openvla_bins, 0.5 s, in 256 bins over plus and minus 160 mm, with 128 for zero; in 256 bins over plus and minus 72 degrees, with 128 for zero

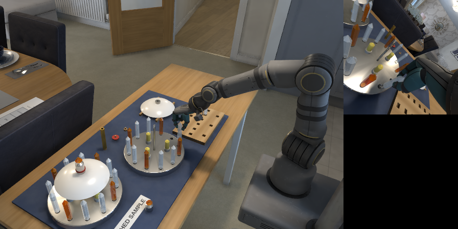R 33 48 1060, -4 81 59, -86 -33 39, 5, tips 13 27 104, 13 52 105, 5 38 53. Base. Camera 1607, 4 -81 -59

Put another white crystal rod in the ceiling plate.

127 129 128 128 128 128 0 128 128 128 128 128 128 128 128 128 128 128 128
